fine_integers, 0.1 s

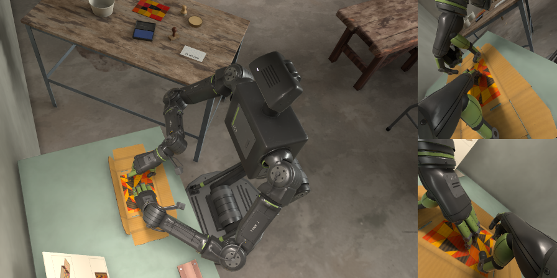R 469 -32 48, 23 3 -97, 97 6 23, 36, tips 15 11 112, 15 82 113, 6 43 74, -10 40 66, -21 39 59. L 457 76 -4, 2 -2 -100, 0 100 -2, 96, tips 14 37 105, 21 -130 107, 4 -130 108, -13 -131 105, -31 -125 84. Base. Camera 601 602 1371, -29 -47 -83, -94 32 15
46911,-3230,4790,20375,21710,2683,3647,1539,1123,11220,1537,8204,11335,640,4336,7402,-1002,3997,6598,-2127,3886,5919,45663,7601,-352,-60,31207,-285,9600,1425,3717,10472,2080,-12991,10720,449,-13027,10813,-1272,-13055,10467,-3062,-12492,8353,0,0,0

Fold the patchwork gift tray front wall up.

44345,-2915,4671,19453,22631,2771,3627,1452,1140,11229,1540,8209,11331,552,4283,7431,-1013,4008,6650,-2101,3885,5900,45419,8155,-2038,-47,31403,1063,9600,1353,3807,10391,2071,-12988,10725,249,-11326,11713,-1265,-13056,10462,-3044,-12511,8358,-3,-6,0
